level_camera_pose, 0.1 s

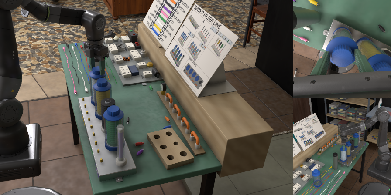R -200 754 1333, 0 100 0, 74 0 -68, 54. Base. Camera 957, 1 56 83, 100 -2 0
R450689583500600500574500432054 B500500500

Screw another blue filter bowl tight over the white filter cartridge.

R450688583500600500574500432037
